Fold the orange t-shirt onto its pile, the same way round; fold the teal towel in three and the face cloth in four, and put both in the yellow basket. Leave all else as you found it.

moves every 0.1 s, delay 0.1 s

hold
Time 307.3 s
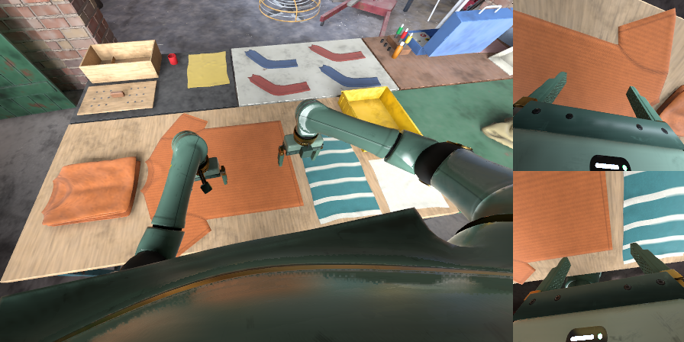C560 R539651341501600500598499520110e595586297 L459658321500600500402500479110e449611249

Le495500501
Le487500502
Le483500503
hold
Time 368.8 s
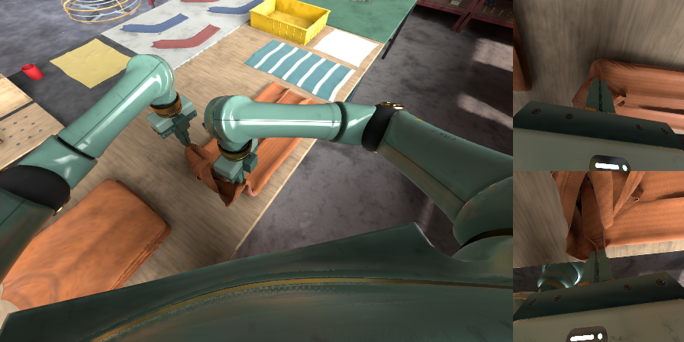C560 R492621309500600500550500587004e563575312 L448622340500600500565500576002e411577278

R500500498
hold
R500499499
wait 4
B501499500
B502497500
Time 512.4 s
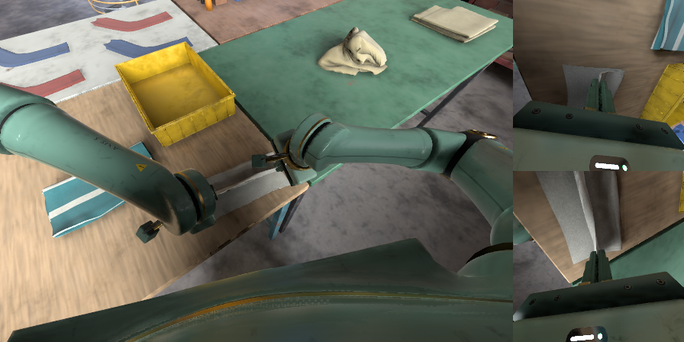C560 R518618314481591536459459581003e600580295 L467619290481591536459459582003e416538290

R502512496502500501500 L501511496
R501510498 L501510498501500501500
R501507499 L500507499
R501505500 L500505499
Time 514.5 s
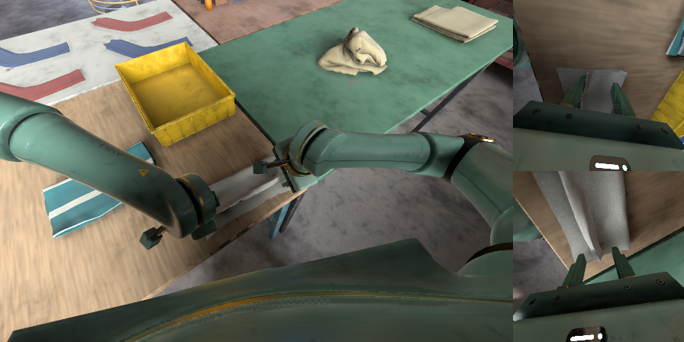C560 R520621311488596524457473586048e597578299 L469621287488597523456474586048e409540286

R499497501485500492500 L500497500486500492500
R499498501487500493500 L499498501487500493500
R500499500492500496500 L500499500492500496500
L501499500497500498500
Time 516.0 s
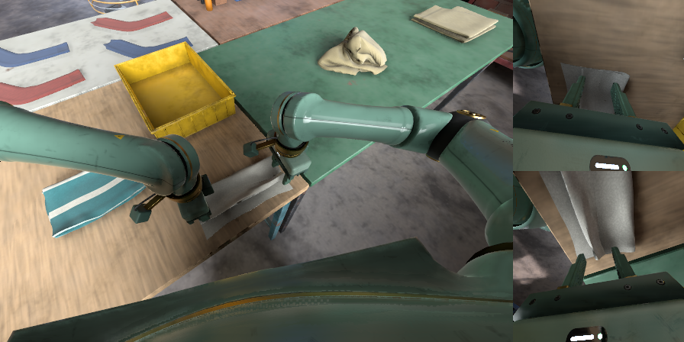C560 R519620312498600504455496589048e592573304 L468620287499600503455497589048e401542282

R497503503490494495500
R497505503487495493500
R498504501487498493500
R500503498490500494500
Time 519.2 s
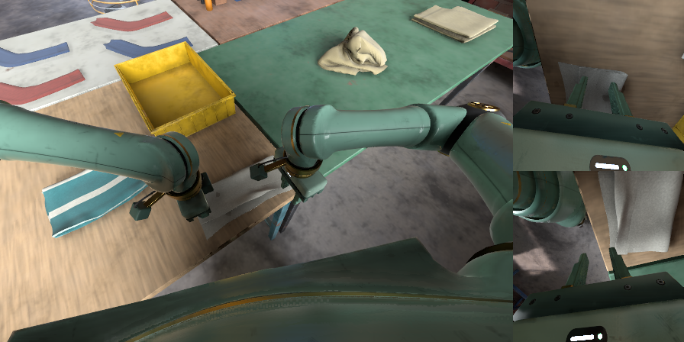C560 R523616298502600497450503587035e592570306 L468620289499600503455497589035e400541282

R486501526501500500497 L497499509500500500495
R486501526 L497500509
R486502527 L497500510500499500500
R486503528e486506502 L498500509499498500500
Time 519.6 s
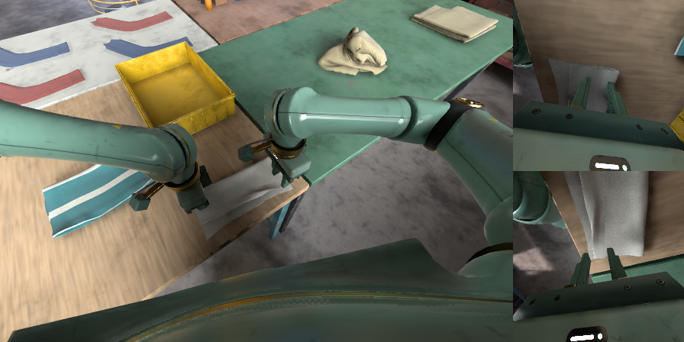C560 R517617309502600497450503587032e587570308 L466620293499600503455497589030e400541281

R487504527500500501496e485507502 L498501508498498499500
R488506525e486507501 L498503507498498499500
R488507523e485506501 L497504507498498499500
R490508518501500500500 L498503506498498499500
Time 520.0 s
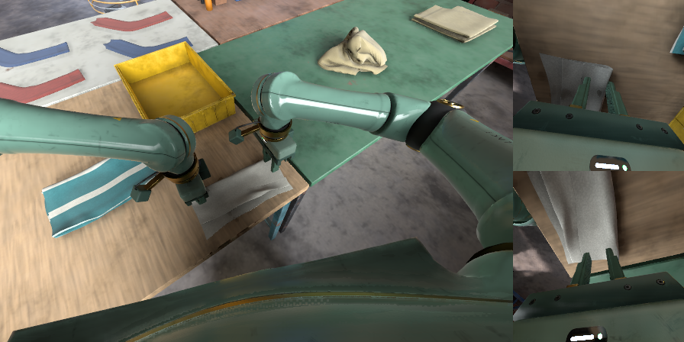C560 R512619320502600496450504587028e580572309 L465621297500600500452499588030e399542281

R494509512 L499502504
R497506505
hold
hold
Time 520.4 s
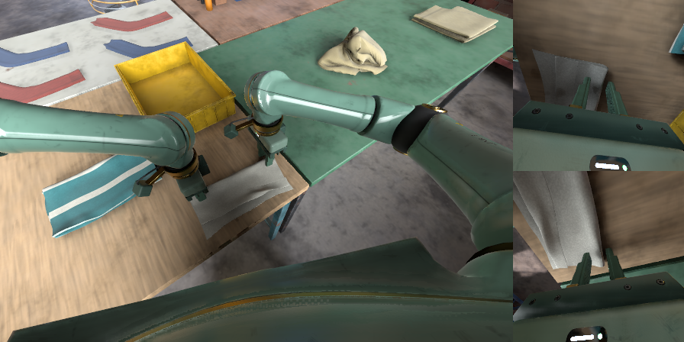C560 R509622324502600497450504587028e578574309 L465622299501600499451501587030e399543281

hold
hold
R501503499 L500502499
R501506499 L501505498500499500500
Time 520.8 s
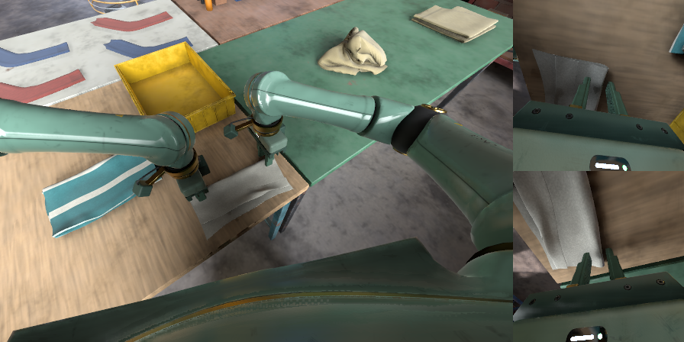C560 R509622324502600497450503587028e578574309 L465622299501600499451501587030e399543281

R500508499 L501508498
R500508499 L501508498
R500507499 L500506499
R500504500 L500504499
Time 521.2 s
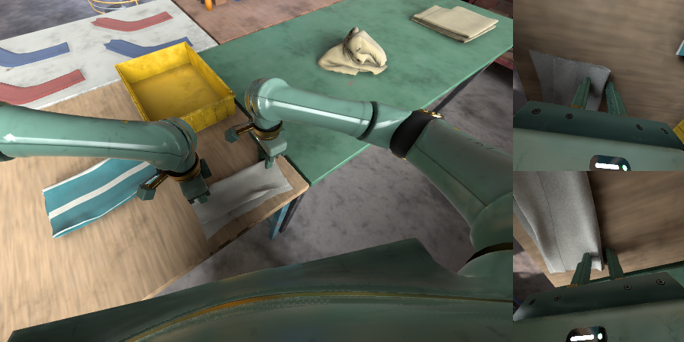C560 R509626324502600497450503587028e578576307 L465625298501600499450501587030e400545281

R500503500 L500503499
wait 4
R500502500 L500502500
R501502499 L500502499
R501502498500501501495 L501502498500500500495
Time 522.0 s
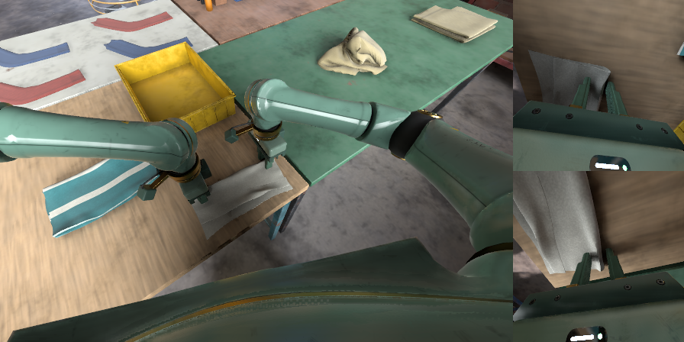C560 R509626324502600497450503587028e578576308 L465625298501600499450502587029e400545281

R501502498 L501502497
R501502498501500500496 L501502498500500500495
R502502497 L501502497
R502502497500500500495 L501502497500500500494
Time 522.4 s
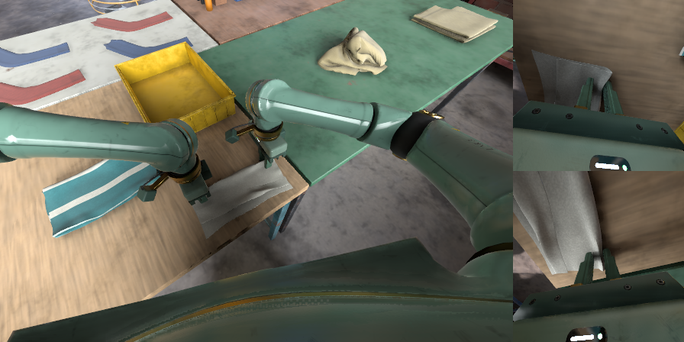C560 R510626323502600498451503587019e579576307 L466625298501600498450502586020e400545281

L501502497
R502503498500500500495 L501502497500500500494
R502503497 L501502497
R502502496500500500494 L501502496500500500494
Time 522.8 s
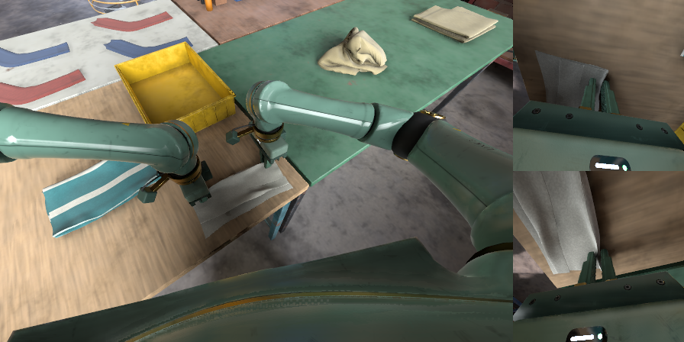C560 R510626323501600498451502587011e579576307 L466625297501600499450502586011e400545281

R502502497499500500494 L501502497500501500494
hold
R501503499
hold
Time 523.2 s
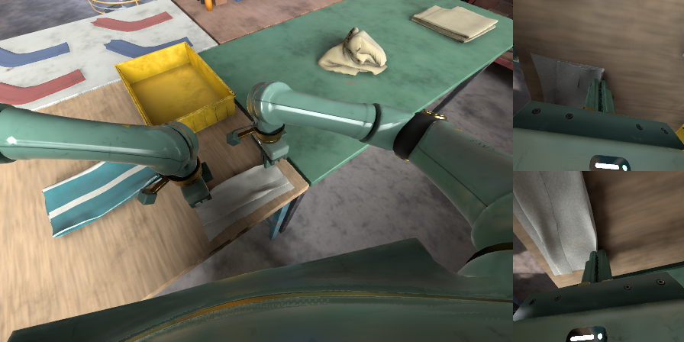C560 R510626322501600497451503587003e580576307 L466625296501600499450502587003e400545281

hold
hold
R501502499
hold
L500503499
hold
R501503500 L500502499
hold
hold
hold
R501502499
hold
hold
hold
R501503500
hold
hold
L500503499
R501502499
L500502499
hold
R501503500
hold
hold
R501502500
L500503499
hold
R501503499 L500502499
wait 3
R501502500
hold
L500503499
R501503499
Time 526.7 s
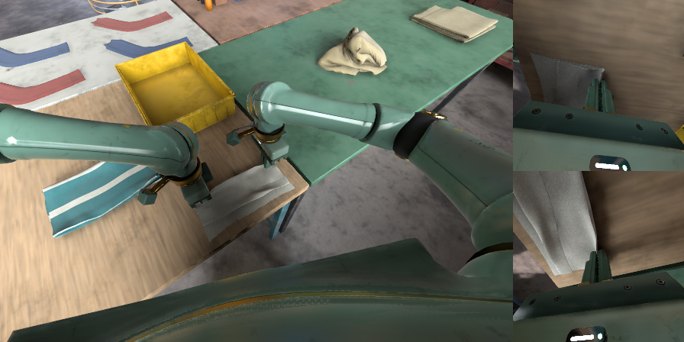C560 R510626322501600497451503587003e580576307 L466625296501600499450502587003e400545281

L500502499
hold
R501502500
hold
hold
R501503499
hold
L500503499
R501502500
hold
L500502499
R501503499
hold
hold
R501502500
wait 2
R501499499 L500499499
R502495499501500500500 L501496498500499501500
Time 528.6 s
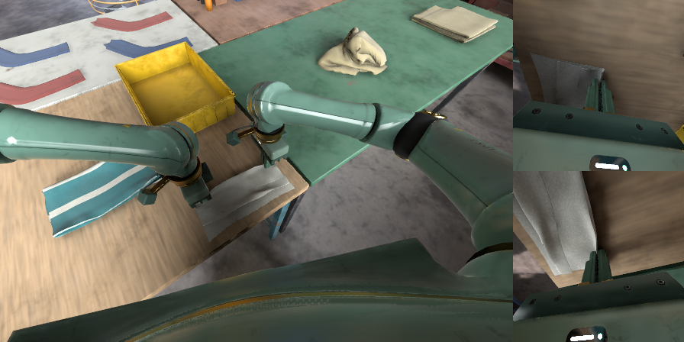C560 R510626322501600497451503587003e580576307 L466625296501600499450502587003e400545281

R502490498501499501500 L501490498
R502485497501499501500 L502485497
R501481497 L502481497501499500500
R502480497501499500500 L502480496
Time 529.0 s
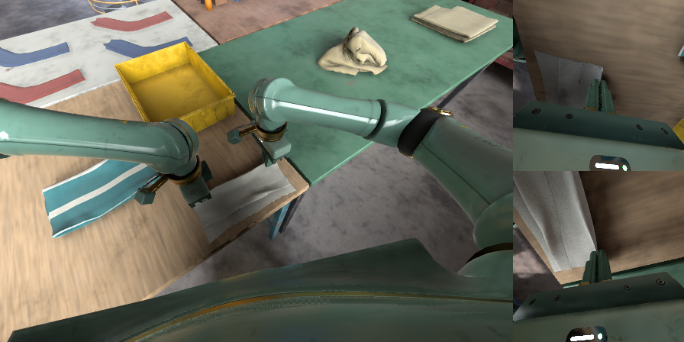C560 R511621321500600499450501586003e581572309 L467621295500600499450501586003e400541281

R502479496 L501479496500499501500
R502479495501499501500 L502479495500499501500
R502479495 L503479494
R502479495500499500500 L503480493500499500500
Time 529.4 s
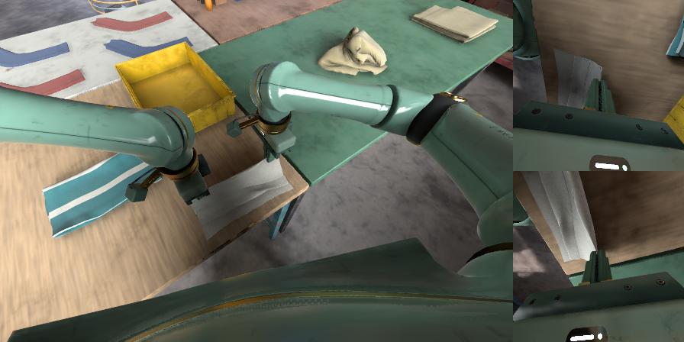C560 R512612320499600500449499586003e583566311 L468612293500600500448500586003e400534281

R502479494 L502480493
R501480494500499499500 L501480493500499500500
R500480494 L501480493500499500500
R498480494500499500500e497488505 L500481493
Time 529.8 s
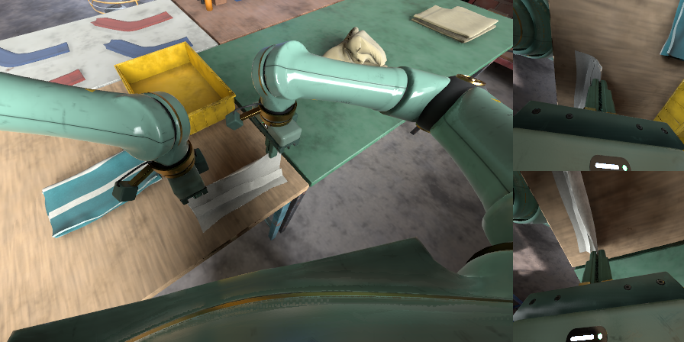C560 R512604317500600501448500585003e583559313 L468604291500600500447500585003e400527280

R496481494 L497482493500499500500
R494482494499498500500 L495483492
R493484493 L494484491499499500500
R492486493 L493486491499499500500
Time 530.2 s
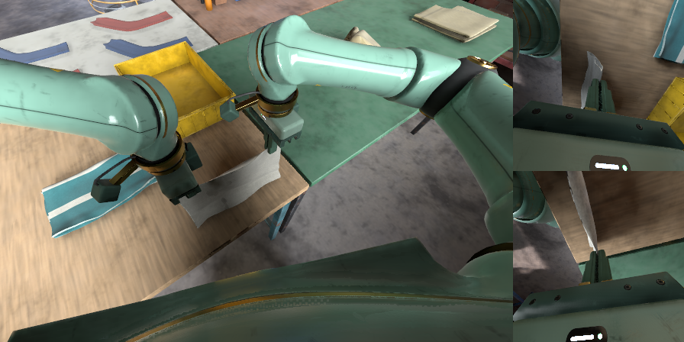C560 R510596315500600500446500584003e581554315 L467596287500600501446500584003e398521278

R493489494500499500500 L494489493
R495492495 L495492495500499501500
hold
hold
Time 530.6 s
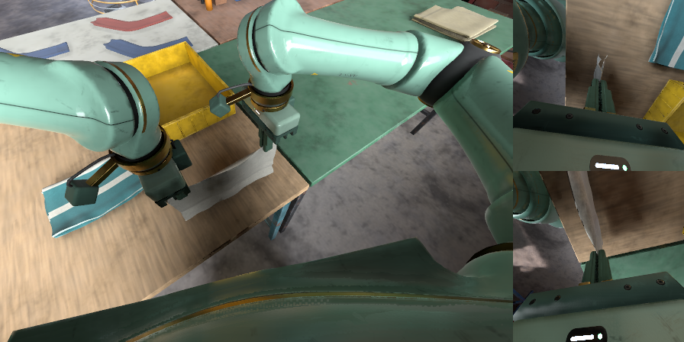C560 R508592313500600500445500584003e579551316 L465592285500600500445500584003e396519275

hold
hold
hold
hold
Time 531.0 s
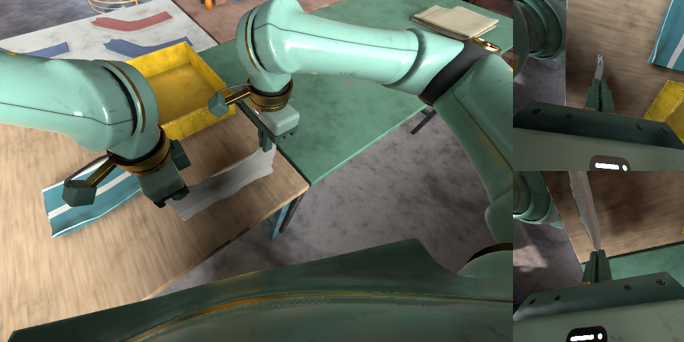C560 R508592313500600500445500584003e579551316 L465592285499600500445500583003e396519275

hold
hold
hold
hold
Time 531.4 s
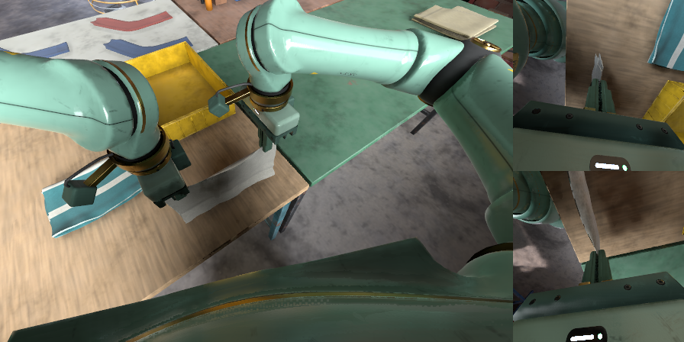C560 R508592313500600500445500584003e579551316 L465592285499600500445500583003e396519276

hold
hold
hold
hold
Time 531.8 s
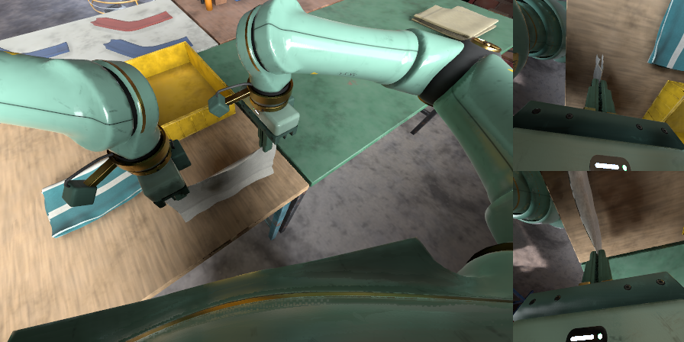C560 R508592313500600500445500584003e579551316 L465592285499600500445500584003e396519276

hold
hold
hold
hold
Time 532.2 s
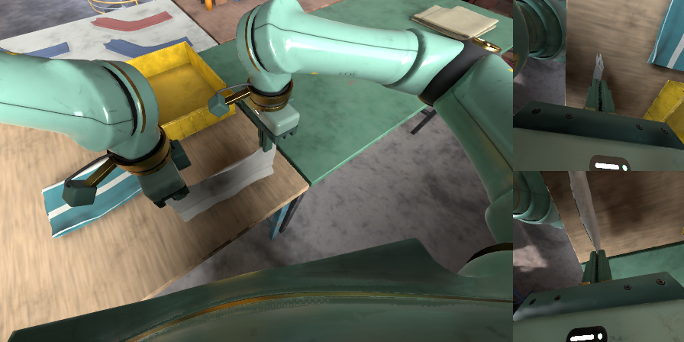C560 R508592313500600500445500584003e579551316 L465592285499600500445500584003e396519276

hold
hold
hold
hold
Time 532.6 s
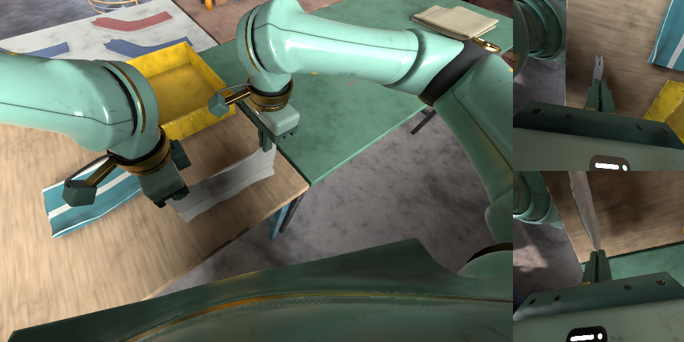C560 R508592313500600500445500584003e579551316 L465592285499600500445500584003e396519276

hold
hold
hold
R498501501 L498502501
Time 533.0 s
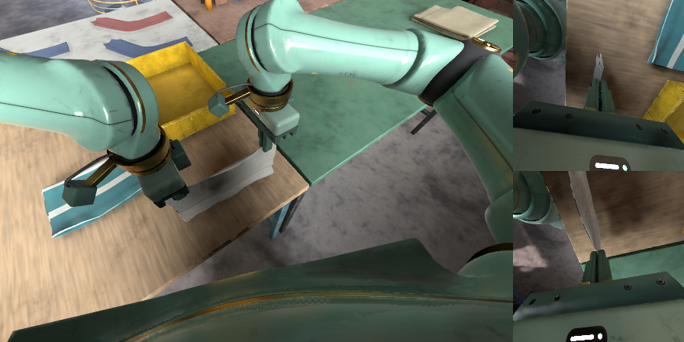C560 R508592313500600500445500584003e579551316 L465592285499600500445500584003e396519276

R497504503 L497504503
R495507506 L495507506500500499500
R494509508 L494509508
R493510510499500499500 L493510509499500499500
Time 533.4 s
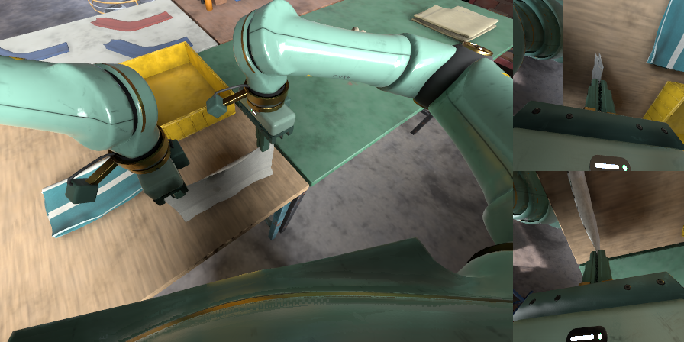C560 R506595315500600500445500584003e577553316 L463595287500600500445500584003e394522275

R493510511498500499500 L494510510498500499500
R493511511498500498500 L493511511498500498500
R493511511498500498500 L493511511498500498500
R493511510498500498500 L493511510497500498500
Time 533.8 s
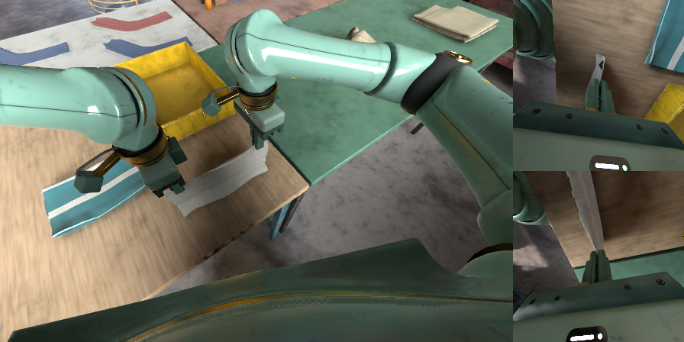C560 R503599320503600496445505584003e572556316 L460599292502600497445504583003e392527274

R493511510498500499500 L494511510497500498500
R494511509497500499500e488511498 L494511510497500498500
R494511509497500498500 L494511509497500498500
R494512509497500498500 L494512509497500498500
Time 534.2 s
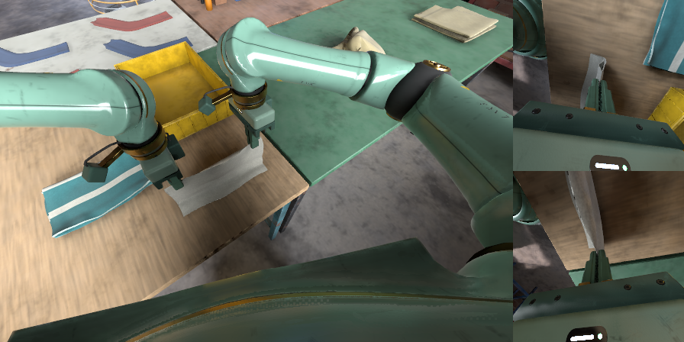C560 R500604324505600492445510583003e568560316 L457604296505599491446510583003e390532273

R494513509497500498500 L494513509497500498500
R494513509497500498500 L494512509497500498500
R494513509497500498500 L494512508497500498500
R494512508497500498500 L495512508497500497500
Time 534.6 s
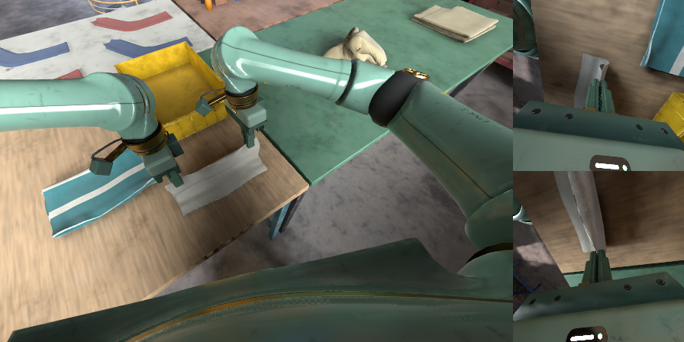C560 R498610328509599487446516583003e562562315 L455610300508599487446516583003e390536273

R494512508497500498500 L495512508497500497500
R494513508497500498500 L495513508497500498500
R494513508497500498500 L495513508496500498500
R495513507497500497500 L495513507496500498500
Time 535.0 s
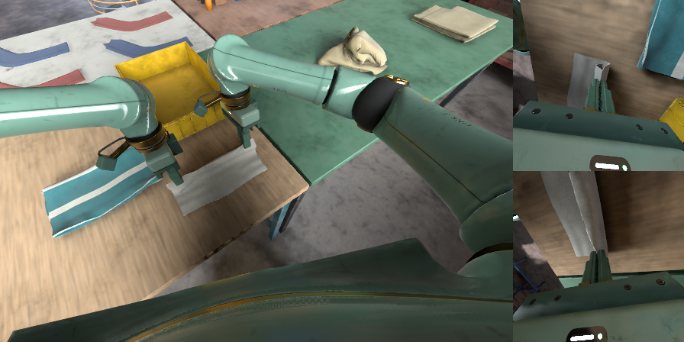C560 R495616332512598481446522582003e555564314 L453615304512598481447522582003e390541273

R496512506497500497500 L496512506497500497500
R497512505498500498500 L497512505498500498500
R497511505498500499500 L497511504498500498500
R498510504 L498510503498500499500
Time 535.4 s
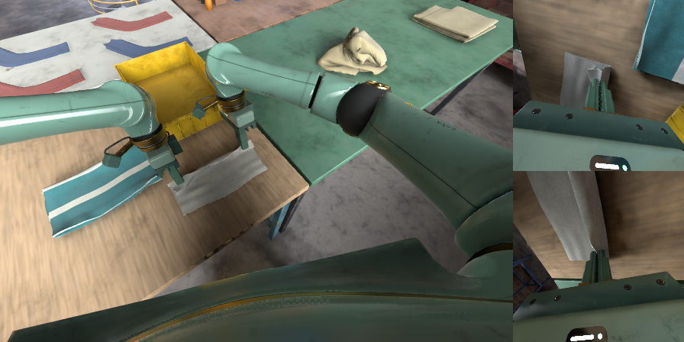C560 R494621334515596477447527580003e549566313 L451620306515596477448527581003e391545274

R498508502499500499500 L498508502
R499506501 L499506501499500500500
R499504501499500500500 L499505500
L499503500
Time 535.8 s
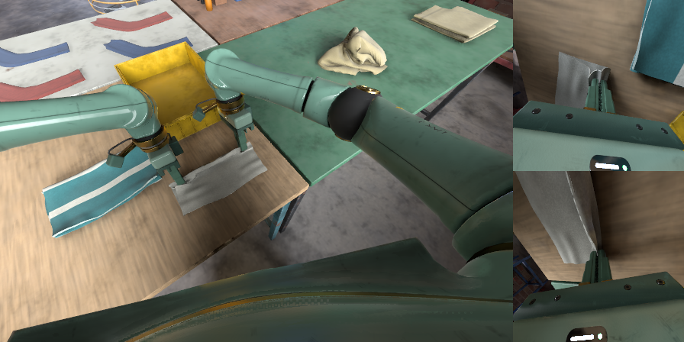C560 R493624335516596476448529580003e547567312 L451623307516596475448529580003e392547274

hold
R501500499 L500500500
hold
hold
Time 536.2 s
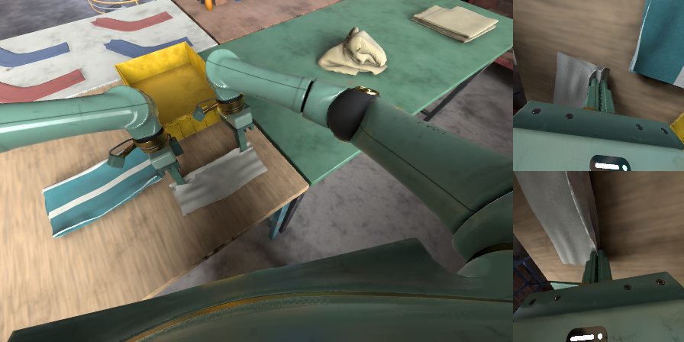C560 R493624335516596475448529580003e547567312 L450624307516596475448529580003e392547274

hold
R500498500 L500497500
R500496501501501500500 L499495501500501499500
R499494502501502500500 L498494503
R499493502501502500500 L498494504500502500500
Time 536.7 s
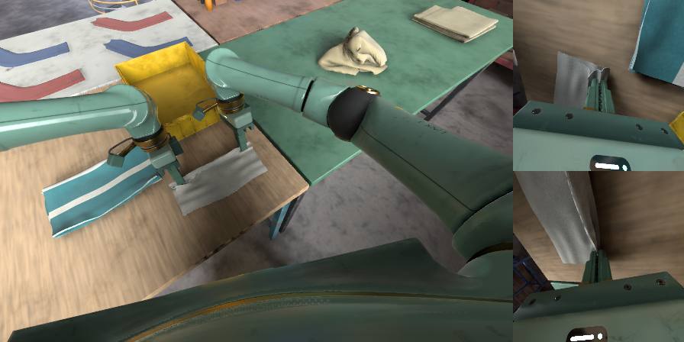C560 R493623335516596476448529581003e547566312 L450622307516596475449530581003e392547274

R498494503501502500500 L498494505500502500500
R498496503501502500500 L498495505500502500500
R498497503 L497497504500502500500
R499499503500501500500 L498499504
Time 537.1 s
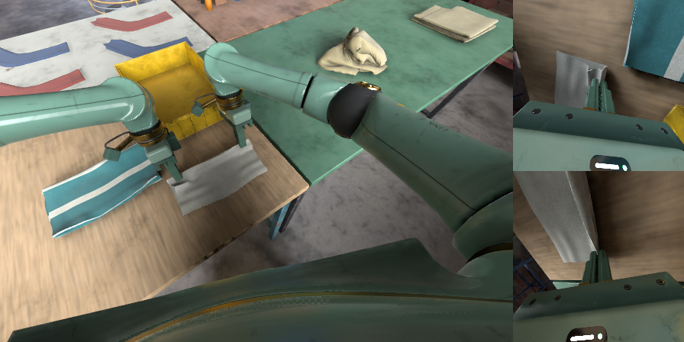C560 R492621337515596476451528582003e546565313 L449620310516596475451530582003e392546275

R499501503500501500500 L498501504
R498503502 L498502504
R498505502 L497504504
R498506502 L498506504
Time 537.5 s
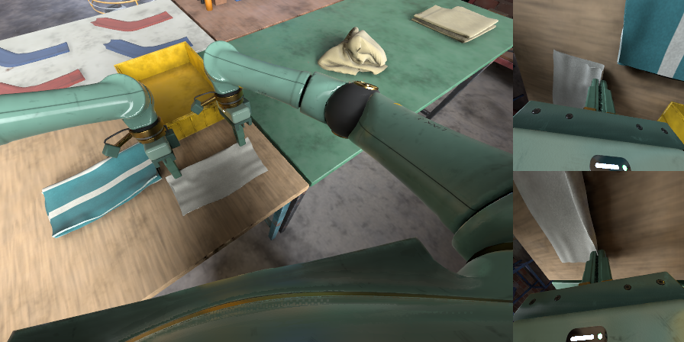C560 R492622338515596476451528583003e544565312 L448621311516595475451530582003e393547275

R499506502 L498506504
R500505501 L499504503
L499502500
hold
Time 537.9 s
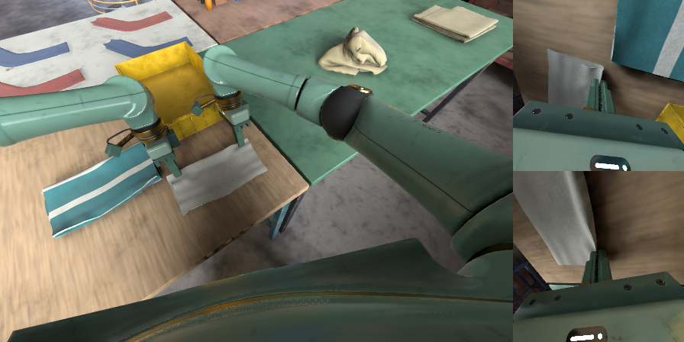C560 R491624339515596476452528583003e543566311 L447623313515595475451530582003e394548276

hold
L500500500
hold
R500499500500500500511 L500499500500500500511
L500498499
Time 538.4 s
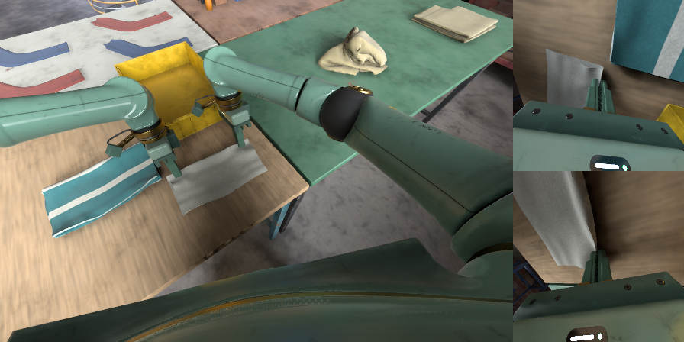C560 R491624339515596476452528583013e543566311 L447624313515595475451530582010e394548276

R499497500500500500513 L500497499500500500516
R499496500 L500497500
R500495500 L500496501
R500494501 L500494501
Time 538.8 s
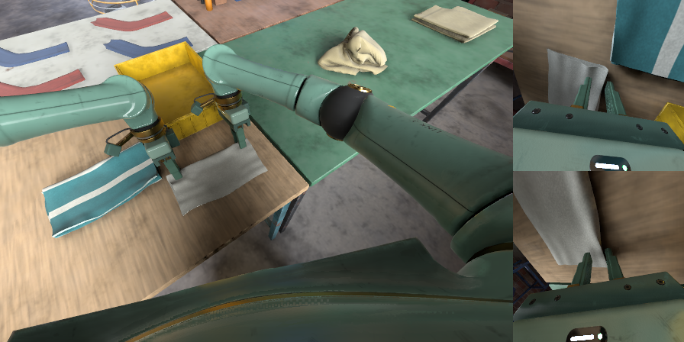C560 R491623339515596476452528583026e543565312 L447622313516595475451530582026e393547276

R500492501 L499491501
R500492500501502500500 L500492501501502500500
R501493498502504500503 L501493501501504500503
R502492496503506501500 L504492502502506500500
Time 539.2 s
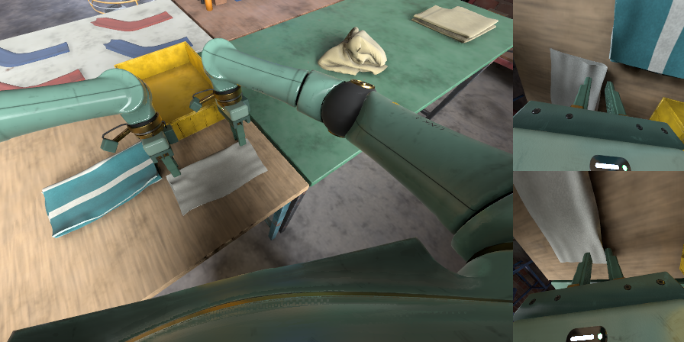C560 R491620339514596477454527585029e544564312 L447620314515596475454529584029e393546276

R504489495504507501500 L505490503504507500500
R505488494504509500500 L507489504505509500500
R505489494504510500505 L507489505505510500504
R505491494504510500500 L509491506505510500500
